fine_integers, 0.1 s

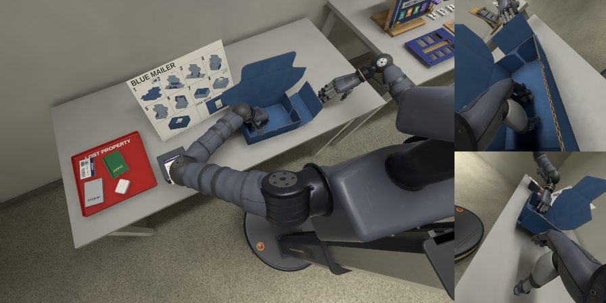R 475 -253 71, 0 14 -99, 1 99 14, 96, tips 15 -12 123, 21 105 124, 4 106 125, -12 107 122, -28 104 102. L 455 110 18, 0 0 -100, -35 94 0, 38, tips 15 -20 124, 21 -73 125, 4 -73 125, -13 -74 121, -27 -76 109. Base. Camera 21 371 880, 37 -9 -92, -25 -97 -1
47519,-25251,7096,148,31320,2223,9600,1519,-1156,12293,2076,10549,12398,438,10619,12511,-1230,10711,12152,-2804,10418,10231,45549,10972,1769,-5609,30875,-44,3842,1491,-1985,12445,2130,-7343,12549,387,-7310,12489,-1250,-7361,12123,-2732,-7587,10899,0,0,0

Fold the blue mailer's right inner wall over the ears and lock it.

47204,-21636,7883,-978,31237,4147,7212,1527,580,12412,2074,8850,12517,439,9381,12511,-1229,9406,12153,-2816,9544,10716,45396,11036,1367,-5622,30914,-56,3872,1664,-1935,12470,2154,-7269,12545,389,-7330,12495,-1248,-7365,12120,-2735,-7569,10899,-1,0,-1
